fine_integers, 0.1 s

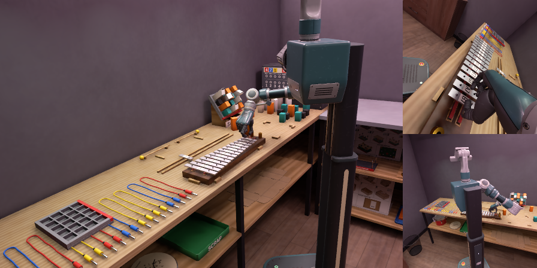R 215 -393 65, -3 3 -100, 65 76 0, 15, tips 18 26 107, 17 68 108, 7 44 66, -10 41 58, -22 40 52. Base. Camera 483 1197 670, -1 -94 -34, -100 4 -6
21509,-39308,6483,-10656,-29139,-249,1516,1760,2598,10697,1705,6832,10801,667,4395,6644,-984,4057,5786,-2184,4015,5215,0,0,0

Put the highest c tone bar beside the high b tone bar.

25063,-38267,7170,-10783,-29092,-271,1435,1738,2660,10702,1701,6784,10740,667,4395,7244,-991,4079,6251,-2103,3940,5602,15,13,1
